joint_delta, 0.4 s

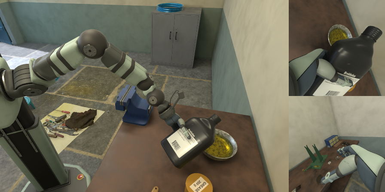R joints 142 47 77 128 48 14 43, 476 -34 384, 29 85 -45, 94 -33 -1, 81, tips 13 -10 103, 18 89 104, 3 90 105, -11 90 102. L joints 148 50 -57 84 -31 4 108, 416 715 121, 97 9 -22, 23 -54 81, 53, tips 15 8 104, 19 -57 107, 3 -58 104, -12 -57 103. Torso joints 748. Camera 755 417 644, -75 27 -60, 35 93 -2

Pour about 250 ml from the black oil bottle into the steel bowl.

L489467474620495710375485t499486503i499515496m501514493r502513495
